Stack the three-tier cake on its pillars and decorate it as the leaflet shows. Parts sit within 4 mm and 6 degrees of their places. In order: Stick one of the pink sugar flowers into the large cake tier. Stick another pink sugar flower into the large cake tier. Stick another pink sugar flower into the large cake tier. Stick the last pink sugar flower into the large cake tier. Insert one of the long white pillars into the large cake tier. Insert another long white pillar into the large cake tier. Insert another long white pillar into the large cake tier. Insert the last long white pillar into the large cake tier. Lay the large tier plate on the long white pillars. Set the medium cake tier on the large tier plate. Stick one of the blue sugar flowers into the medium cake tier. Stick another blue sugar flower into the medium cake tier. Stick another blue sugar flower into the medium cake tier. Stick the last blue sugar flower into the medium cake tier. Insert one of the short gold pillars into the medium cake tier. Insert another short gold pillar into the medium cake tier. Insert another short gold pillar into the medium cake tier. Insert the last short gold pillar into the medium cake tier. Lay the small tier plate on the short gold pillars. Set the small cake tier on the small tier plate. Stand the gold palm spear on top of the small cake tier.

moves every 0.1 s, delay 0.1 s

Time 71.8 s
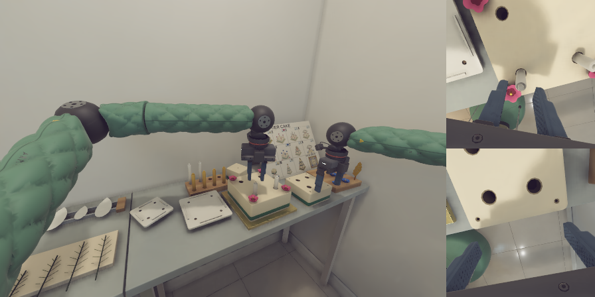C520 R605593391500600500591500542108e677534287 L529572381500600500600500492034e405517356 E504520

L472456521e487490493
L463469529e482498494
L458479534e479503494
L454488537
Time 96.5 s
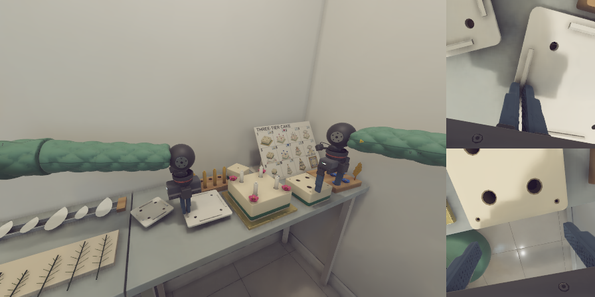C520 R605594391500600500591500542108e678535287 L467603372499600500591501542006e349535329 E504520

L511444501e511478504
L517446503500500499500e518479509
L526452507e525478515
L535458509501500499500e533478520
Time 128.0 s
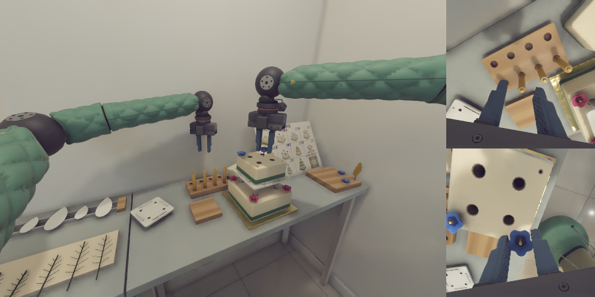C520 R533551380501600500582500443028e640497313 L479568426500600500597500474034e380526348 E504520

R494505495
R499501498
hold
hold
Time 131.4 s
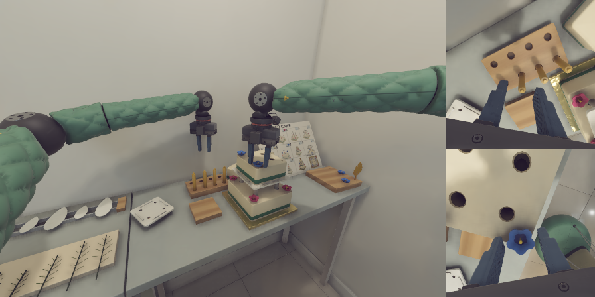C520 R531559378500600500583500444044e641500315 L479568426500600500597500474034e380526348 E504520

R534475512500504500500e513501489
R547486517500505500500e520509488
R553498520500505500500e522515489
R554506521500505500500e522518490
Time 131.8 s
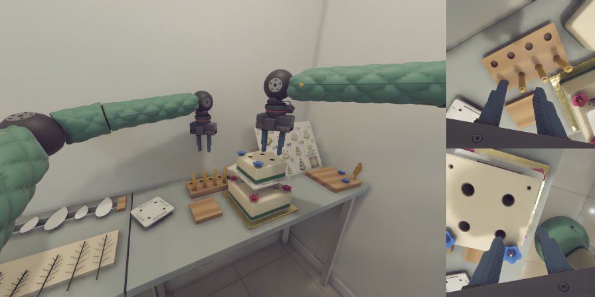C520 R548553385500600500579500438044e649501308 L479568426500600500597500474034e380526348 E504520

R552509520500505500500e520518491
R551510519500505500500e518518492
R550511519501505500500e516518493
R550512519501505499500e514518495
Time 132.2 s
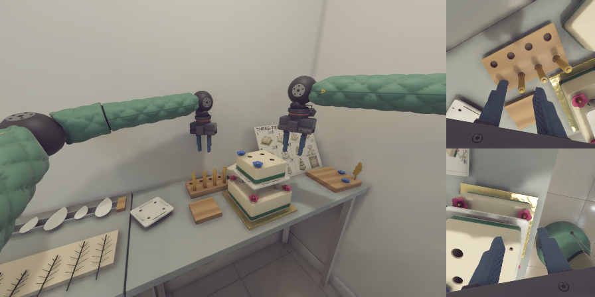C520 R570557394499600500574501433044e658508302 L479568426500600500597500474034e380526348 E504520

R550514519500505499500e512517497
R551516519500505500500e511517497
R550517519500505500500
R548518519501505499500
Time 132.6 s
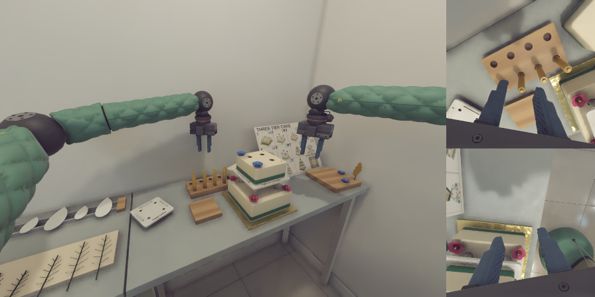C520 R591565402499600499569500428044e664514298 L479568426500600500597500474034e379526348 E504520

R548520519501504499500
R547522518500504499500e504516503
R547522518500505500500e503515504
R546523518501505500500e502515506
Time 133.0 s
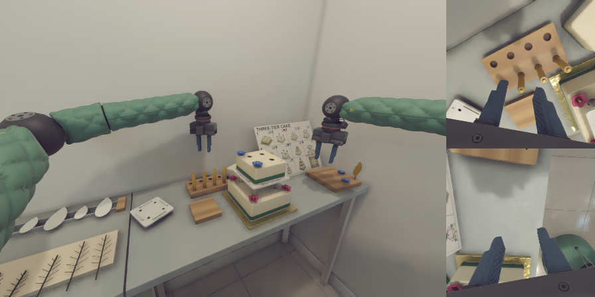C520 R611574410499600500564500423044e668521296 L479568426500600500597500474034e379526348 E504520

R546524518501505499500e501516507
R545524517500504499500e498516511
R545525517500504500500e498517511
R544526517501504500500e497517512
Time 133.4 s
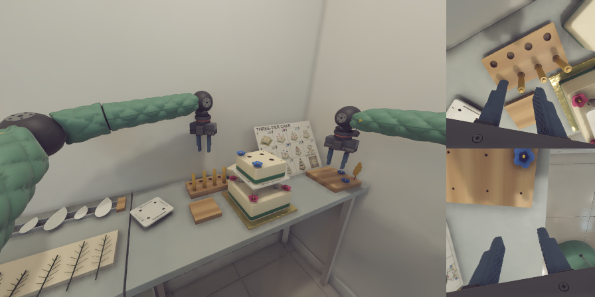C520 R630585418499600499559500420044e670527297 L479568426500600500597500474034e379526348 E504520

R544526517501505499500e495517515
R539526515500504499500e493516516
R531523512500503499500
R521520508
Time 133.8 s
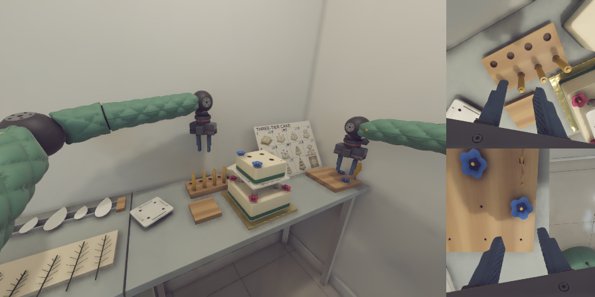C520 R647597425500600499555500416044e669532299 L479568426500600500597500474034e379526348 E504520

R511515504501501500500
R503508501501501500500
R500501499
hold
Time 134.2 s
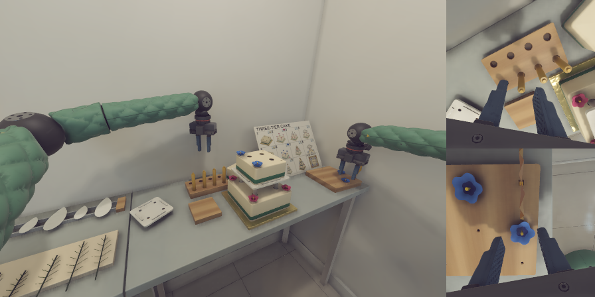C520 R650601426500600500554500416044e669534300 L479568426500600500597500474034e379526348 E504520

hold
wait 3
R498497499
hold
hold
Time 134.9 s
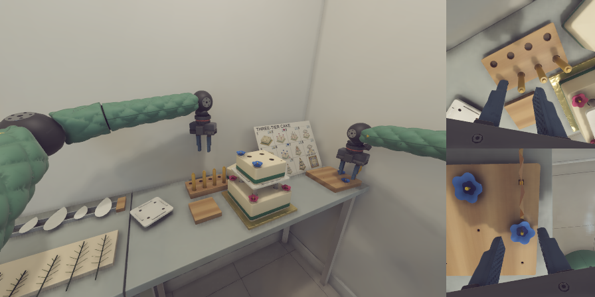C520 R650601426500600500554500416044e669534300 L479568426500600500597500474034e379526348 E504520

hold
R499506498
R499513497
R499514497
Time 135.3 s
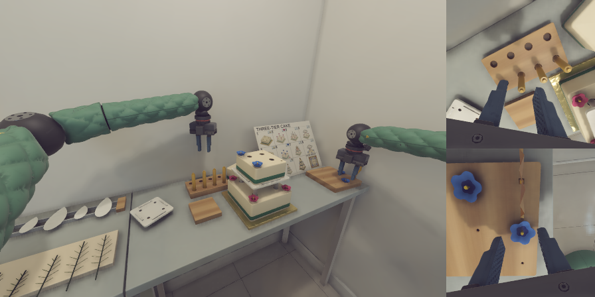C520 R650604426500600500554500416044e670535300 L479568426500600500597500474034e379526348 E504520

R499509499
R499505499
R499503499
R499501499
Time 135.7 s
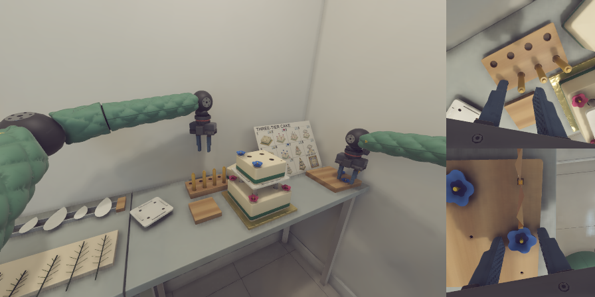C520 R649608426500600500554500416044e670537300 L479568426500600500597500474034e379526348 E504520

hold
hold
R499498499500500500481
hold
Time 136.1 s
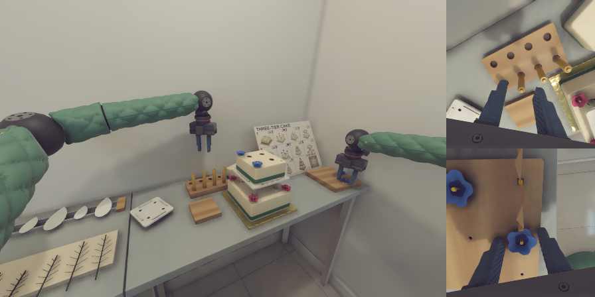C520 R649608426500600500554500416043e670537300 L479568426500600500597500474034e379526348 E504520

hold
hold
hold
hold
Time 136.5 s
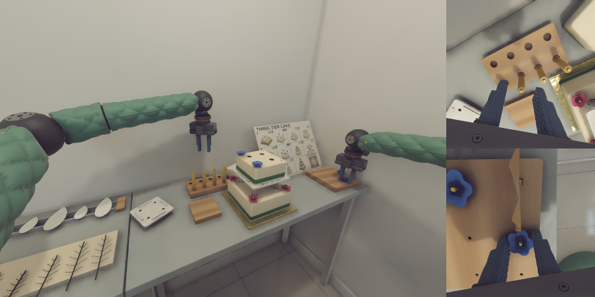C520 R649608426499600500554500416028e670537300 L479568426500600500597500474034e379526348 E504520

hold
R499498498500500499496
hold
R499491499
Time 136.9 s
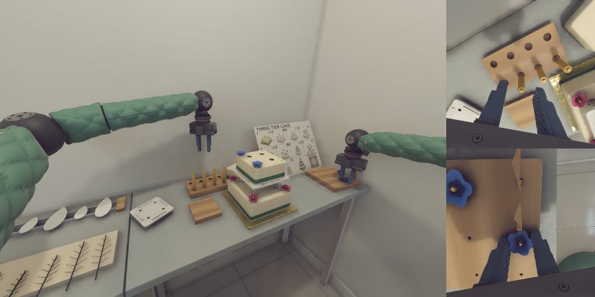C520 R649608426500600500554500416028e670537300 L479568426500600500597500474034e379526348 E504520

R500479499
R496464498e492488508
R489452498e490483508
R478447497e489483509
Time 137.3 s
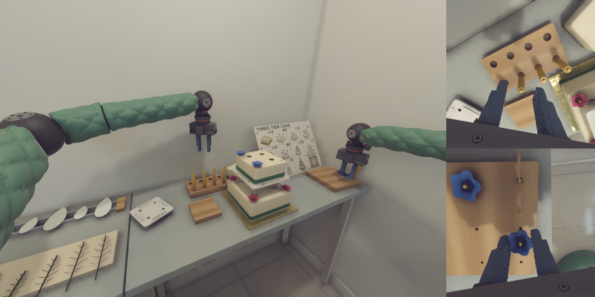C520 R648596425500600500553500415027e669532299 L479568426500600500597500474034e379526348 E504520

R466453496500499500500e487484512
R456459496e485484514
R449466495499498500500e483485516
R447471494e483487516
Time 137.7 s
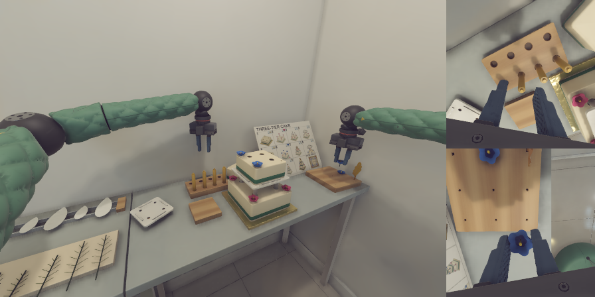C520 R632579424500600500555500416027e666524301 L479568426500600500597500474034e379526348 E504520

R445476494500499501500e483489517
R445478493500499501500e482489517
R445479493500499500500
R444479494500499500500
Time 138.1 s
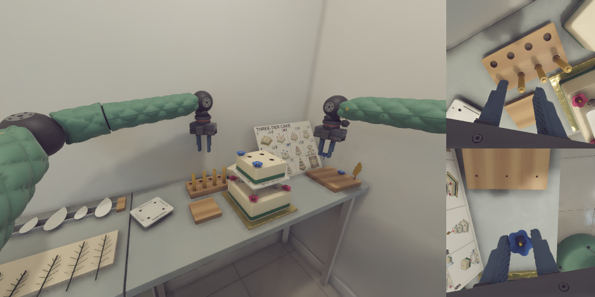C520 R609571421500600500556500417027e660518305 L479568426500600500597500474034e379526348 E504520

R443478494500498500500
R444479494e475488521
R443479494500499500500e472486522
R443479494500499500500e471487522
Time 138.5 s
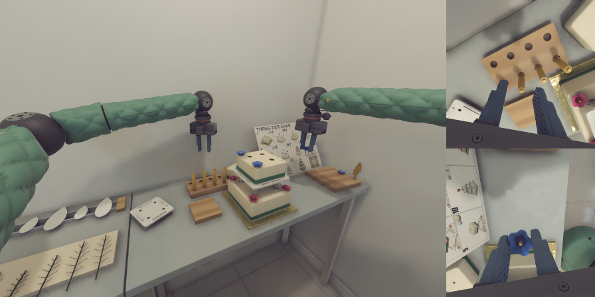C520 R586562419500600500558500418027e652511311 L479568426500600500597500474034e379526348 E504520

R444479494500498500500e471489522
R444479493e469489522
R443480493500499501500e467489523
R446483494500499501500e467491522
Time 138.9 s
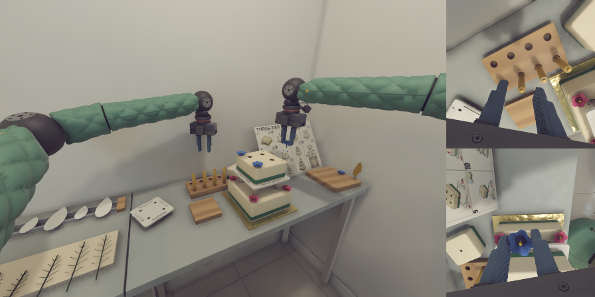C520 R563555417500600500559500419027e642505317 L479568426500600500597500474034e380526348 E504520

R450487494e468493521
R462494495500499500500
R473501496
R487504498
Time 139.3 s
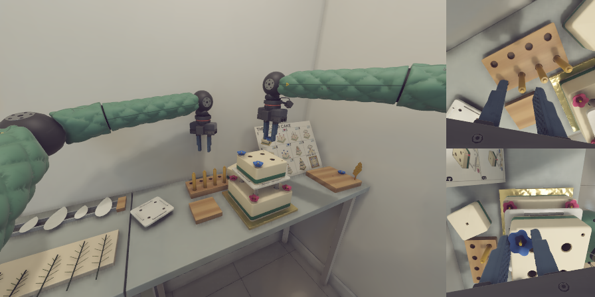C520 R547552415500600500560500420027e633501322 L479568426500600500597500474034e380526348 E504520

R496503499
hold
hold
R500498498
hold
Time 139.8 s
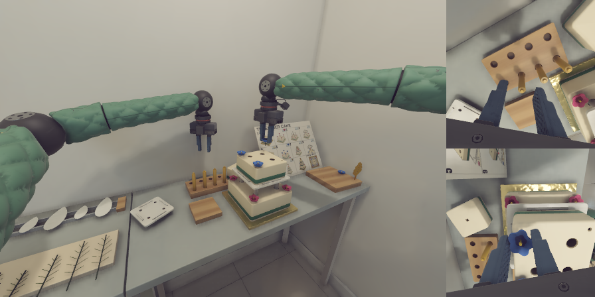C520 R545553415500600500560500420027e632502322 L479568426500600500597500474034e380526348 E504520

hold
R501498499
hold
R501499498
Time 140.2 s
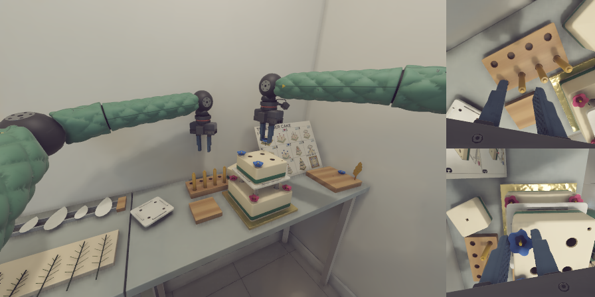C520 R545553415500600500560500420027e632502322 L479568426500600500597500474034e380526348 E504520

hold
hold
R498503498
R496507497
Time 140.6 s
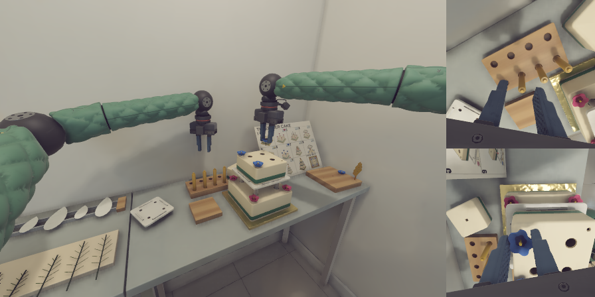C520 R545553415500600500560500420027e633502322 L479568426500600500597500474034e380526348 E504520

R496510496
R497510497
R499510498
R500508499
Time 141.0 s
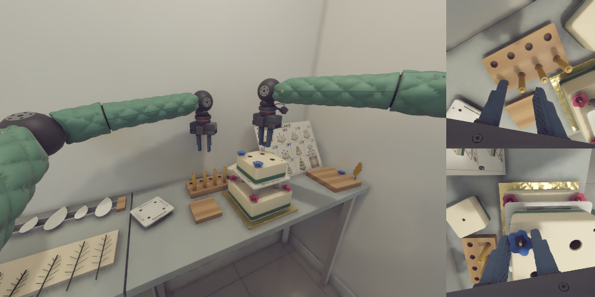C520 R544558414500600500560500420027e633504323 L479568426500600500597500474034e380526348 E504520

R500508499
R500509498
R500508498e496506506
R501505499
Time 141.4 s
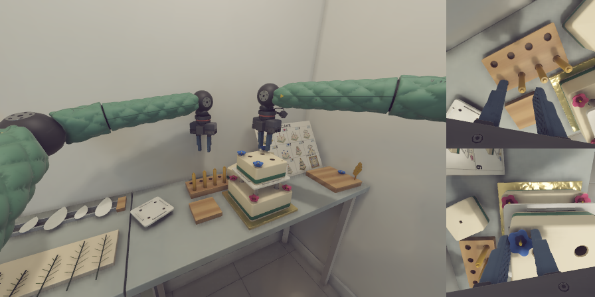C520 R544562414500600500560500420027e633505323 L479568426500600500597500474034e380526348 E504520

hold
R500500499
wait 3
R500499498500500500517
hold
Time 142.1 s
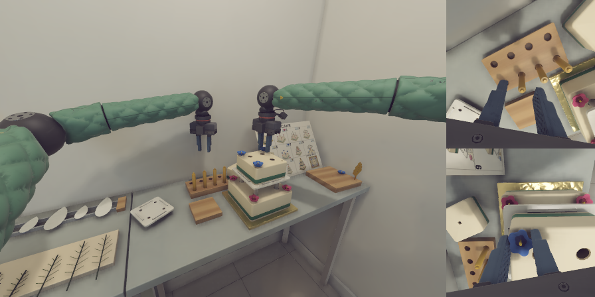C520 R544563414500600500560500420027e633505324 L479568426500600500597500474034e380526348 E504520

hold
R500499499
hold
hold
R501487499
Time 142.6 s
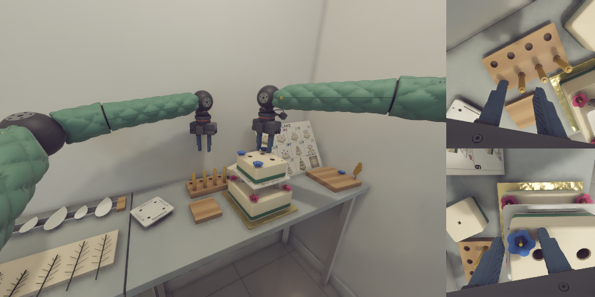C520 R544563414500600500560500420044e633505324 L479568426500600500597500474034e380526348 E504520

R504476500
R519474504501502499500
R536482509501505499500e507500495
R549495513501506499500e512505494
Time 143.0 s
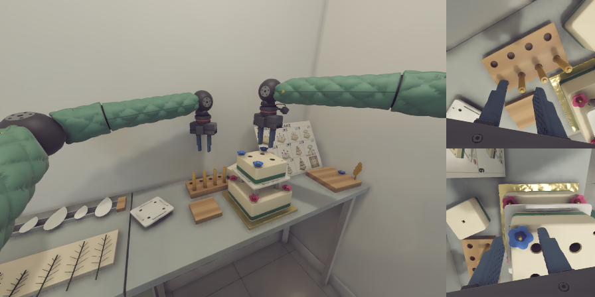C520 R549555416501600500559500419044e636503321 L479568426500600500597500474034e380526348 E504520

R553507514501506498500
R552515514501507498500
R551518513502507498500
R551520513502506497500e512516499
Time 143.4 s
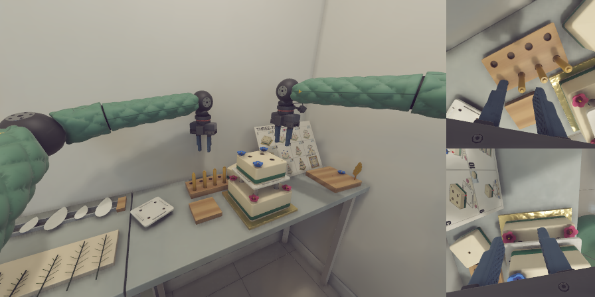C520 R570559422503600501551500414044e644508317 L479568426500600500597500474034e380526348 E504520

R550519512501506497500e509514500
R549518512501507498500e508515501
R551520513501507498500e508518502
R551520514501506498500e506517503
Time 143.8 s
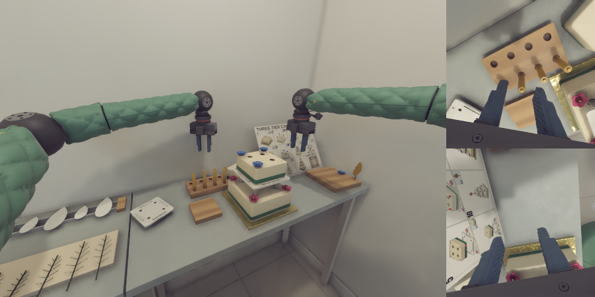C520 R591568428506600503542500409044e650512314 L479568426500600500597500474034e380526348 E504520

R550520514501506497500
R549518513502507497500
R549519512502507497500
R550519512501506498500
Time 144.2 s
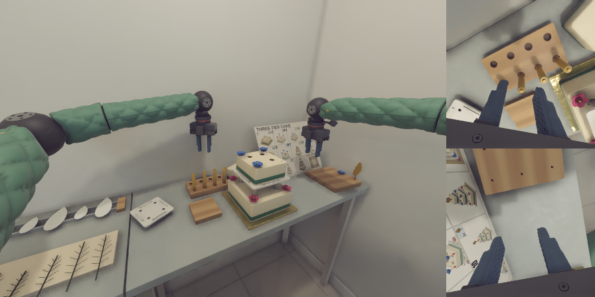C520 R612577434510599503534500406044e654518312 L479568426500600500597500474034e379526348 E504520

R551520513501506498500e497516510
R550520514501507497500
R548519513501507497500
R548520513501506497500
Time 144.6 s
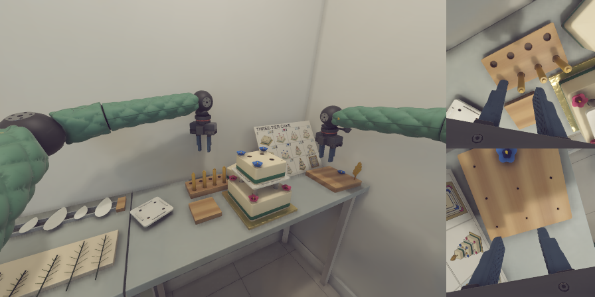C520 R633586440513599503525500403044e655523314 L479568426500600500597500474034e379526348 E504520

R547521512501506497500
R541520511501505498500
R534520509501505498500
R522517505
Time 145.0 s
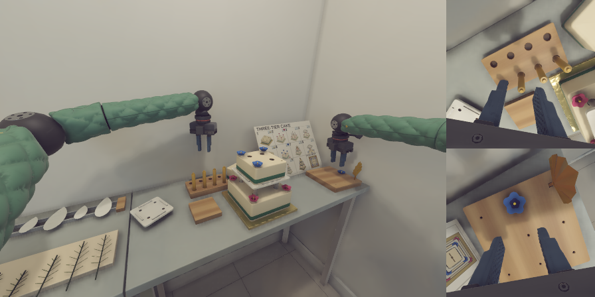C520 R652595445515599503517500401044e654530316 L479568426500600500597500474034e379526348 E504520

R511514502
R504506500500501499500
hold
hold
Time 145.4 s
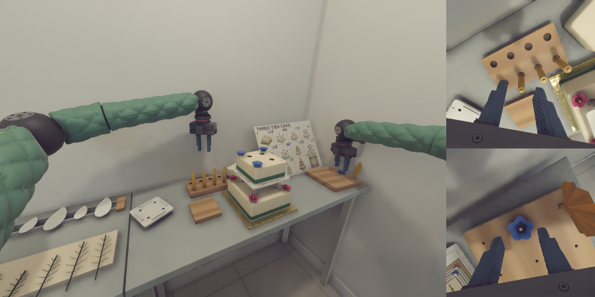C520 R657601446517599502515500401044e654532317 L479568426500600500597500474034e379526348 E504520

hold
hold
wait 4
R501502499e490505511
R504506499
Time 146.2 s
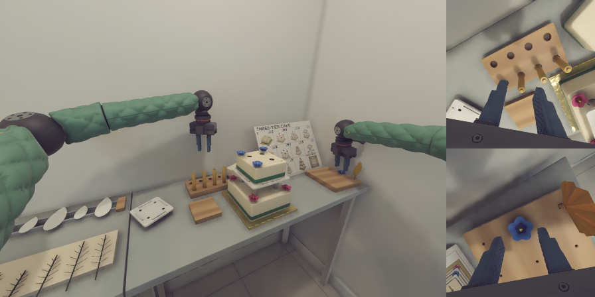C520 R657601446517599502514500401044e654532318 L479568426500600500597500474034e379526348 E504520

R504507499
R502508499
R500508499
R499508499
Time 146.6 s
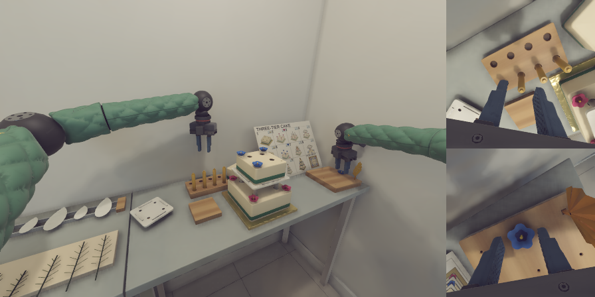C520 R659606446517599502514500401044e654534318 L479568426500600500597500474034e379526348 E504520

R499505499
R499503499
hold
hold
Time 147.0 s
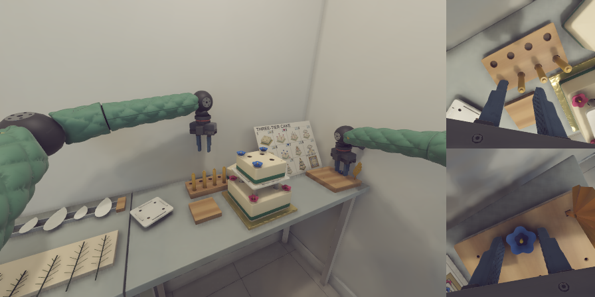C520 R659608446517599502514500401044e654535318 L479568426500600500597500474034e379526348 E504520

R499498499500500500481
hold
hold
hold
hold
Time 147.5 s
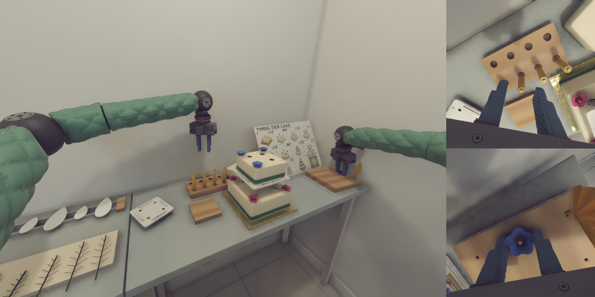C520 R659608447517599502514500401031e654535318 L479568426500600500597500474034e379526348 E504520

hold
hold
R499498498500500500496
hold
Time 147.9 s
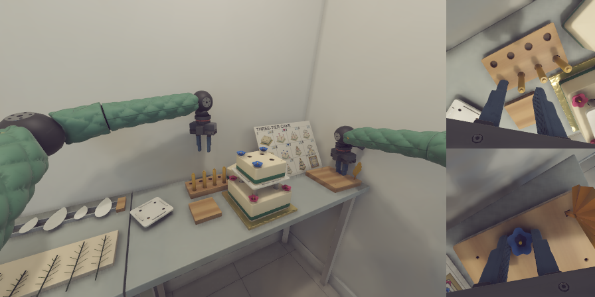C520 R659608447517599502514500401028e654535318 L479568426500600500597500474034e379526348 E504520

hold
hold
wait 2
R499485499
R498471499
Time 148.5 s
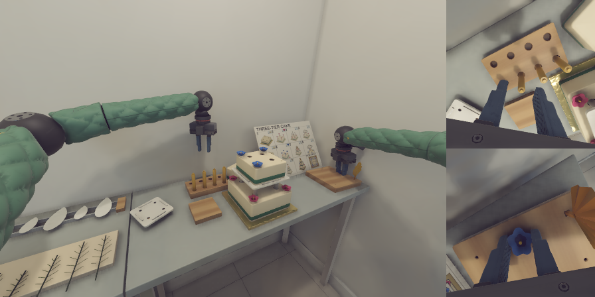C520 R659607446517599502514500401027e654535318 L479568426500600500597500474034e379526348 E504520

R493456496501498500500
R486449492500495500500
R476450485500491499500
R465456481500487499500e500480492
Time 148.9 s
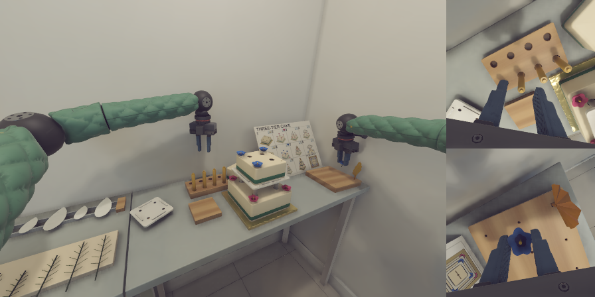C520 R653589444517599504521500402027e655527314 L479568426500600500597500474034e379526348 E504520

R458464477500484500500e503483490
R455471475499484501500e503488491
R452477474499483501500e503491492
R450479473500482500500e502491493
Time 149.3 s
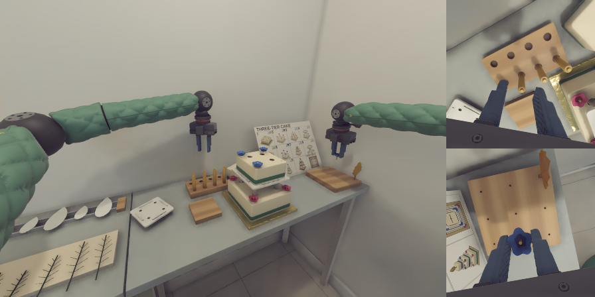C520 R636576434516598508543500410027e659519306 L479568426500600500597500474034e379526348 E504520

R449480472500481500500e501493495
R449480473499481500500e499494497
R448481473499481501500e498494499
R448481472500481501500e497493500
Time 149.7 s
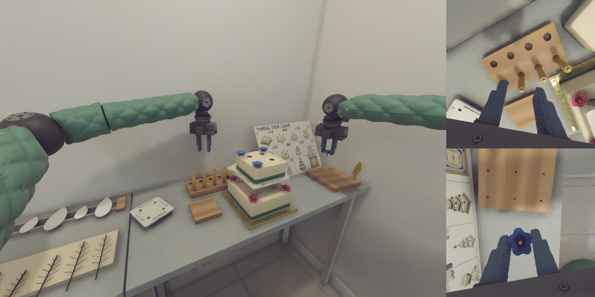C520 R615569423513598512566500425027e662514301 L479568426500600500597500474034e379526348 E504520

R450482472500482500500
R449481472499482500500
R449482473499482501500
R449481473500481501500e491492506
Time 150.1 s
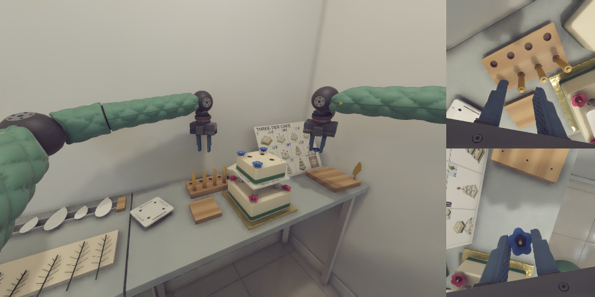C520 R595562412510598514583500444027e661511299 L479568426500600500597500474034e379526348 E504520

R448481472500481500500e489490507 L499499499
R449481472500482500500e488490509
R448482472499481500500e487492511
R449483473499481500500e486492512
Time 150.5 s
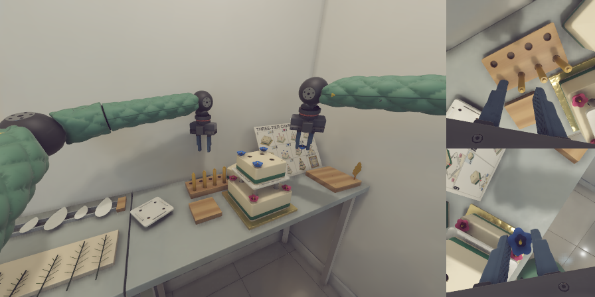C520 R574554401506598517595500469027e658505300 L479568426500600500597500474034e379526348 E504520

R454487475500483500500e486494513
R459491477500485501500e488496512
R471499483500490501500
R482504489500494500500
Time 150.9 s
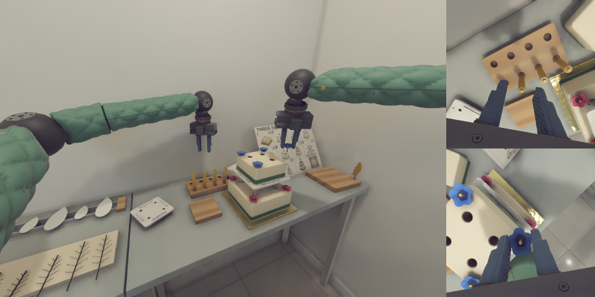C520 R557551392502598518599500489027e655503302 L479568426500600500597500474034e380526348 E504520

R492504495499497500500
R497501498
hold
hold
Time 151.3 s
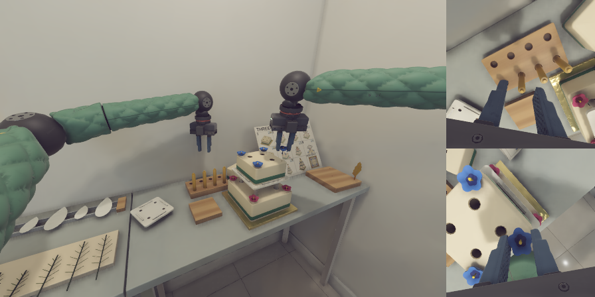C520 R555553391501599517600500492027e654503303 L479568426500600500597500474034e380526348 E504520

R500507497501501500500
R500515495
R500516496
R500511498
